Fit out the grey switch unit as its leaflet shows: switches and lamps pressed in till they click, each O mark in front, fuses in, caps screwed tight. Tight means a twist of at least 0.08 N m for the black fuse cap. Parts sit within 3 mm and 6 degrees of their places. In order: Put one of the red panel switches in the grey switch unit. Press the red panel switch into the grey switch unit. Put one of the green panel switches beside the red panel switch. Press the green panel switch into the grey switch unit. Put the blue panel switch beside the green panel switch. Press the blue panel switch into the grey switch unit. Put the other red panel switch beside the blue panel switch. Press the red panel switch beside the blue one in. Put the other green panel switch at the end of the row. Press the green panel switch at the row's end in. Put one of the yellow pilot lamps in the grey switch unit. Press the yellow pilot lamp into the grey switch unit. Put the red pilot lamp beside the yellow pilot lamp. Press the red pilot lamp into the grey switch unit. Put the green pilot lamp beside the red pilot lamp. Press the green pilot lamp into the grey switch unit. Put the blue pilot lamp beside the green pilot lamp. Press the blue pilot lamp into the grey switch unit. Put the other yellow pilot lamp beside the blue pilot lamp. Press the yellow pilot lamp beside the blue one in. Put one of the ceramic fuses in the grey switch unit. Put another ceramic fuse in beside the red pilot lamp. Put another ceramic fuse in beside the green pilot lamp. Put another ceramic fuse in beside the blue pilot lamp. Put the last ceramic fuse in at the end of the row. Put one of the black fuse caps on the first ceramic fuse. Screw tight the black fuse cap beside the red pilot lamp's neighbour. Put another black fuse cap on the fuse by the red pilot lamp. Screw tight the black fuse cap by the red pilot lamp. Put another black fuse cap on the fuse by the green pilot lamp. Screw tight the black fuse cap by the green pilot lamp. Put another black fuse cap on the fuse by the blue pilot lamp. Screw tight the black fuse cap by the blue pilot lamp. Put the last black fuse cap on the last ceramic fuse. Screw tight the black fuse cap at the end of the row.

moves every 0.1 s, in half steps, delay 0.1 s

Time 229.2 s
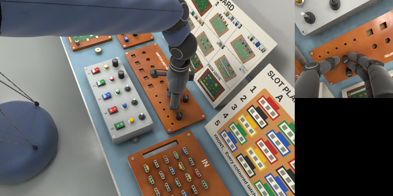C556 R528684374500600500509500600022t500477677i515522678m485521678e437549325

Rt500505500i500495500m500495500
Rt500505500i500495500m500495500
Rt500501500i500495500m500495500
Rt500502499i500499499m500498499
Rt500505497i500497498m500497498
Rt500509496i500496497m500496497
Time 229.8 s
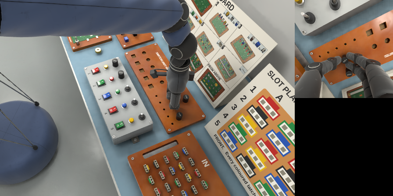C556 R528684374500600500509500600013t500481677i515516679m485516679e437549325

Ri500495498m500495498
hold
hold
R496484501t500506498
R496468501500498500500
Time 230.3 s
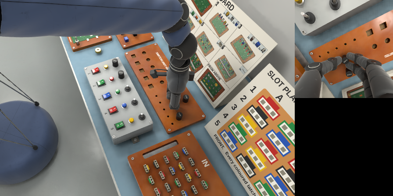C556 R528684374500600500509500600011t500483676i515517678m485516678e437549325

R494446502500484500500
R493434504500464500500
R488436505500438500500
R483452505500416500500
R478464506499408499500
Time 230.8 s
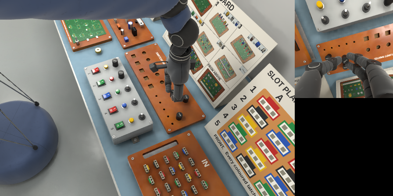C556 R526672374500600500483500599011t500483676i515517678m485516678e433541327

R474468507499404499500
R470472508500404500500
R467478508500406500500
R464484508500406500500
R463488509500404500500
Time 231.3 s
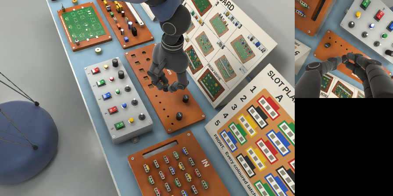C556 R520665376500600500414500550011t500483676i515517678m485516678e425528332

R461490510500404500500
R460494509500404500500
R461494510500404500500
R461496510500406500500
R461496510500406500500
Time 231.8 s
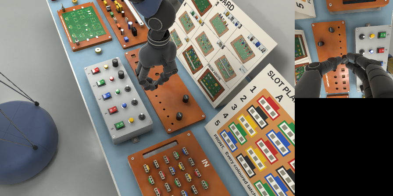C556 R510663379500600500407500464011t500483676i515517678m485516678e419517340

R463496509501404499500
R463496509501404499500e486480518
R461498510500404500500e490490501
R461498510500406500500e492496491
R461498510500406500500e492498488
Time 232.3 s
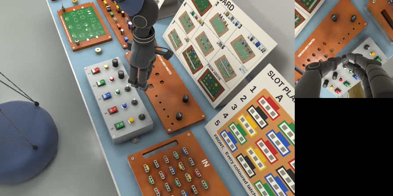C556 R501663381500600500469500405011t500483676i515517678m485516678e413509346

R461498510500404500500e492498491
R461500510500406500500e494502484
R457502511500412500500e499520453
R454508511501424501500e508540424
R467514508501452501500e515544436
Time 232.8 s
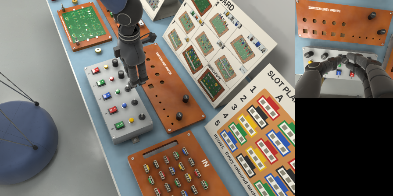C556 R491664384501600500552500414011t500483676i515517678m485516678e409508340

R481516506499480501500e519536462
R491514505499494501500e521530476
R496510504e518528478
R496506501e516526478
Re513524478
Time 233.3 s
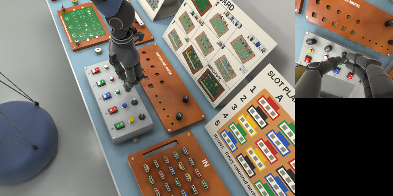C556 R486668385500600500570500428011t500483676i515517678m485516678e412517328

R497498500
hold
hold
hold
hold
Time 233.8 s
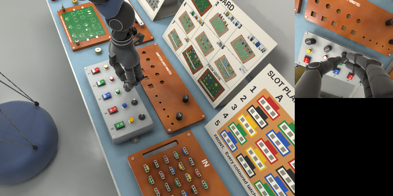C556 R486669385500600500569500428011t500483676i515517678m485516678e413519326

hold
R498500504e510516491
R498504507e515526484
R498512504499500499500e520532480
R497516500e520532480
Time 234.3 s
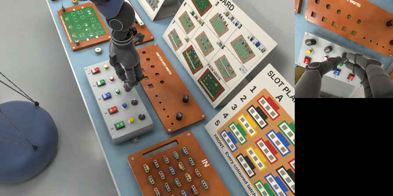C556 R486670386500600500569500428011t500483676i515517678m485516678e414521324

R497518500
R496518501
R497512503
R499506501500504500500
R499500501500532500500
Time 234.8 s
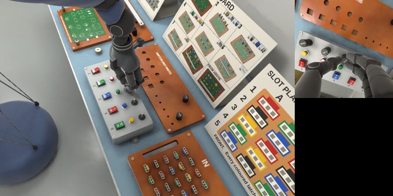C556 R486675386500600500569500427010t500483676i515516677m485516678e417526322

R499500501500562500500
R499500501501582499500
R499500501500594500500
R499500501500600500500
R499502501500600500500
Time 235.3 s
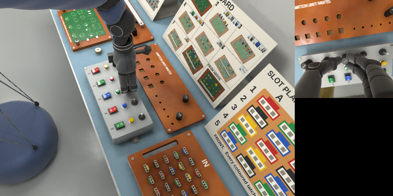C556 R487675386500600500511500401010t500483676i515516677m485516678e418531318

R499500501500600500500
R497500500500600500500
R497500500501600501500
R497500500501596501500e509520489
R496500501500592500500
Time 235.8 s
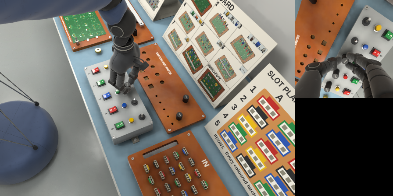C556 R487675385500600500429500430010t500483676i515516677m485515678e420538312

R496500501499590501500
R496500501500594500500
R496500501500598500500
R496500501500598500500
R496500501501600501500
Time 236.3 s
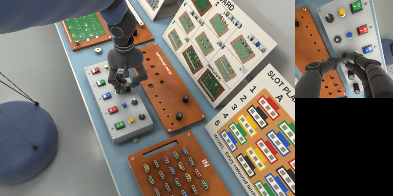C556 R487675385501600500400501508010t500483676i515515677m485515677e421542309

R494500502501600501500
R494500502500600500500
R494500502500600500500
R494500502500598500500
R494500502501598501500
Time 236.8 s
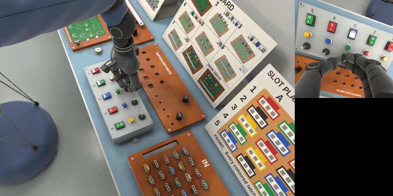C556 R487675384501600500453501588010t500482676i515514677m485514677e423550304

R496500504501600501500
R496500504500600500500e509532489
R496500504499600501500
R496500504501600501500
R496500504500600500500
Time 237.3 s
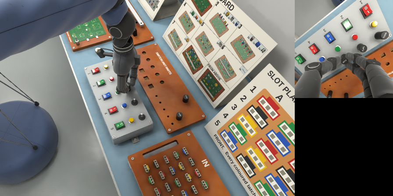C556 R487675384500600500533500595010t500481676i515514677m485514677e424554302

R494500502500600500500i500499500m500498499
R496500504500600500500
R496500504500596500500e503510497
R496500504500588500500e498478513
R497498505500570500500t500505499i500499500m500498500
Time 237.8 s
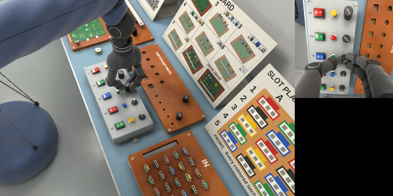C556 R486675385500600500594500534010t500482676i515515677m485515677e424558300

R498496504500538500500t500501500m500499500e500490506
Rt500498500i500501500m500500499
R497496503t500497500i500503500m500502500
Rt500496500i500504500m500504500
Rt500496500i500505500m500504500
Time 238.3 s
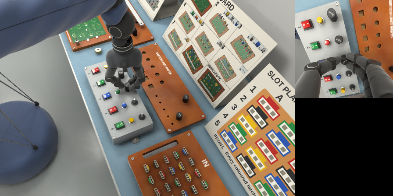C556 R486675385500600499599500511014t500480677i515516677m485517677e424554302

Rm500504500
R497496500m500502500
R497496500500488500500i500502500m500502500
R497494500500458500500i500502501
R496492498500430500500t500499500m500502501
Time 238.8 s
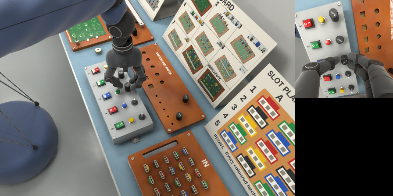C556 R486675385500600500598500518022t500477676i515521677m485521677e423553302

R496492498500414500500
R499496499501404499500i500501500
R500496500501402499500
R500496497500402500500
R500496500499400499500
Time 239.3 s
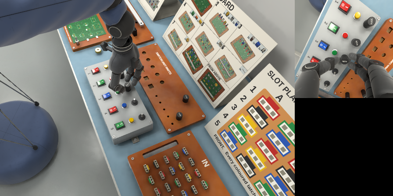C556 R486674385500600500553500585025t500476677i515523678m485523678e422549304

R500498500499400499500
R500496500500400500500
R500496500500402500500
R500496503501402499500
R499496501501402499500
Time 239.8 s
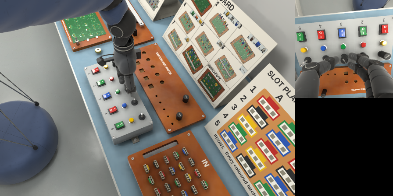C556 R487675384500600500465500594025t500476677i515523678m485523678e421542309

R500496503500402500500
R500496503499400499500
R500496503500400497500
R497496503501402499500
R497496503500402500500
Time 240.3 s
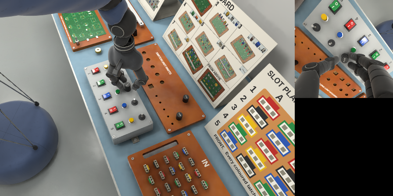C556 R487674385500600500402500520025t500476677i515523678m485523678e419533315

R497496503500402500500
R498496504500400500500
R497496503501400499500
R497496503501400499500
R496496501500400497500
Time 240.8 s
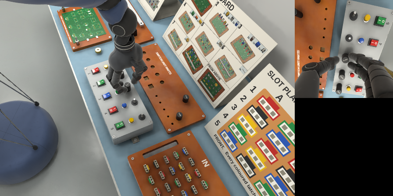C556 R487674386500600500419500441025t500476677i515523678m485523678e418527321

R494496502499400499500t500502500i500498500m500497500
R494498502500406500500t500505500i500495500m500494500e508514491
R494500502500418500500e516548454
R496504498500448500500t500505500i500495500m500494500
Rt500505500i500501500m500499500
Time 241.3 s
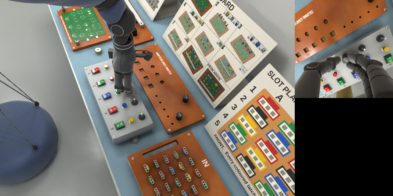C556 R487675386500600500489500401016t500480677i515519678m485518678e418527322

R497496503500522500500t500505500
R497496503500558500500t500501500i500498500m500497499
R500498500500582500500t500504498i500493498m500492497
R501498499500592500500t500508496i500490497m500488496
R500498500500598500500t500510495i500491497m500489496
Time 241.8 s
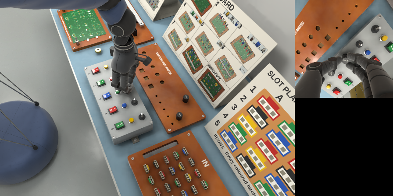C556 R487675386500600500450500413011t500484676i515517678m485516678e419531318

R500496500500600500500t500510496
R499496499500598500500
R497496500500594500500i500492497
R497496500500590500500m500492497e506518489
R497496500500590500500
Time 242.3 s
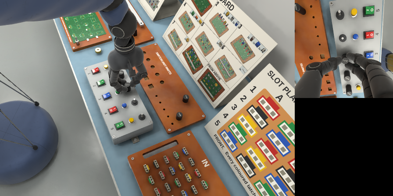C556 R488675385500600500401500484008t500484676i515516677m485513677e421538312

R494496500500594500500
R494496500500598500500
R494496500499598501500
R494496500499598501500
R493496501500598500500
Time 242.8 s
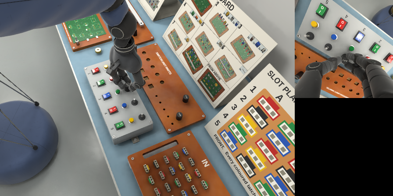C556 R487675384500600500425501566008t500483676i515516677m485513677e421543308

R493496501500598500500
R493496501501600501500
R493496504501600501500
R491496502500600500500
R491496505500598500500
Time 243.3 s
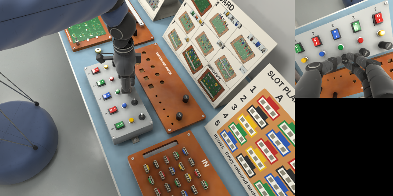C556 R487675384501600500517500599009t500483676i515515677m485513677e422551303

R491496505500598500500
R493496507501598501500
R493496507501598501500
R493496507500598500500t500512495i500494498m500494498
R494496508500590500500
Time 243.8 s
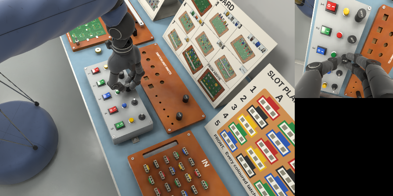C556 R486675384500600500584500555008t500483676i515515677m485513677e423555301

R495496507500578500500t500509496i500495498m500495498
R495494507500550500500t500503499i500498499m500498499
Rt500499501i500500499m500500499e501498501
R497494505t500497501i500501500m500501500
Rt500496500i500503500m500502500
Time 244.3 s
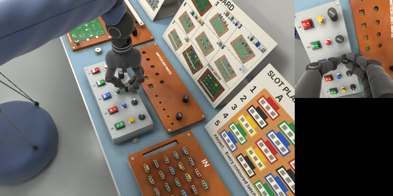C556 R486675385500600499599500510011t500483677i515517677m485515678e424556301

Rt500496500i500504500m500503500
Rt500495499i500506500m500506499
Rt500496500i500504500m500506499
R499496501500500500500m500506500
R499496501500496500500m500503500
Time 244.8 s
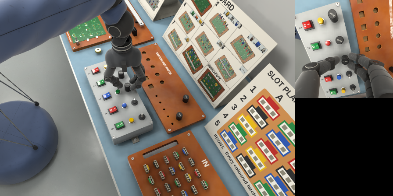C556 R486675385500600500599500511024t500476676i515522677m485522677e424556301

R497496500500472500500m500500501
R496496498500444500500e496488504
R497494497500422500500m500499500e492472512
R499496499501408499500i500500501
R499496499501404499500t500499500
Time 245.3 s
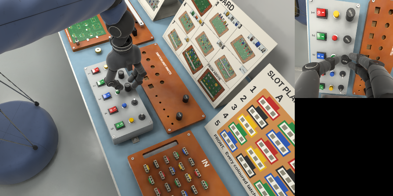C556 R486675385500600500585500553025t500476677i515523678m485523678e423552303

R500498497500404500500
R501496499500402500500
R500496500499402499500
R499496501500402497500
R499496501500402500500
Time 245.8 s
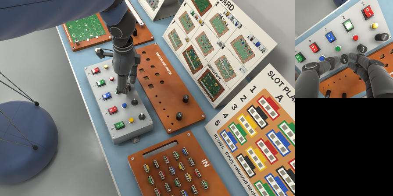C556 R487675384500600500511500599025t500476676i515523678m485523678e421546306

R500496500500402500500
R501496501500404500500
R500496503501404499500
R500496503501402499500
R499496501500400497500
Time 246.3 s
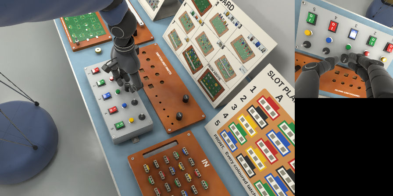C556 R487675385500600500429500570025t500476676i515523678m485523678e420539311

R500494503499398499500
R498496504500398500500
R498496504500398500500
R497496503501398499500
R497496503501398499500
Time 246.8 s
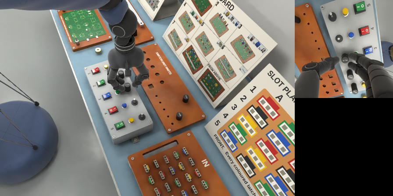C556 R488675385500600500401500484025t500476676i515523678m485523678e419531318

R496496501501398499500
R494496502499398499500
R496498504499406499500e504494510
R496500504500418500500t500501500i500498499e511526479
R497502500501444499500t500505500i500494499m500495500
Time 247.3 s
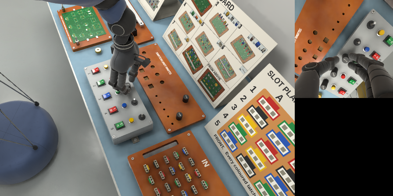C556 R487675386500600499458500409025t500476676i515523678m485523678e418527322

R496500498501474499500i500494500
R496496501500494500500t500505500
Rt500505500i500496500m500495500
Rt500505500i500500499m500495500
Rt500505500i500500499m500495500
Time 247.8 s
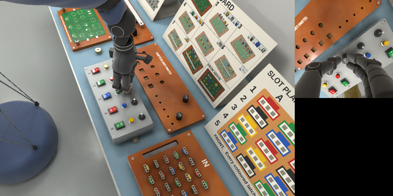C556 R487675386500600500469500405013t500483677i515518679m485518678e418527322

Rt500504498i500495498m500497498
Rt500511495i500488496m500491496
Rt500514493i500485495m500488495
Ri500487496
R499496501500520500500t500514494
R499496501500548500500
R497496500500574500500
R497496500500592500500t500516493i500486495m500487495
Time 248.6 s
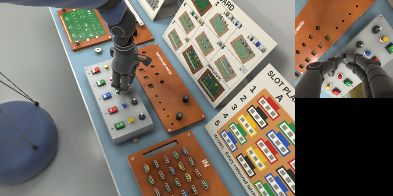C556 R487675386500600500454500411009t500485676i515516678m485516678e418529320

R497496500500600500500t500519491i500484494m500485494
R497496500500604500500t500520490i500483493
R497496500500604500500m500485494
R497496500500604500500
R496496501500602500500
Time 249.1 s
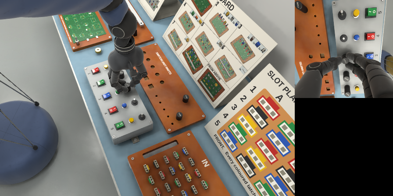C556 R488676385500600500400500490008t500485676i515515678m485515677e420538312

R496496501500600500500
R494496500500600500500
R493496501500600500500
R494496502500598500500
R494496502500598500500i500486494m500487494
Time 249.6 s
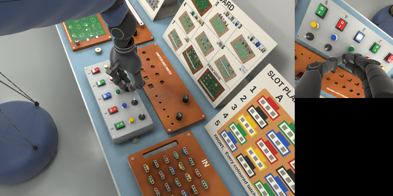C556 R487676384500600500426500567008t500484676i515515677m485514677e421543308

R494496502500600500500
R494496502500600500500
R493496504500598500500
R493496504500598500500
R494496505500598500500
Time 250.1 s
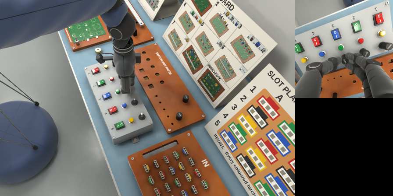C556 R487676384500600500507500600008t500484676i515514677m485514677e422550304

R494496505500598500500
R494496505501598501500
R495496507501600501500
R495496507500596500500e509526492
R498494507500588500500t500521490i500489496m500485494e509524492
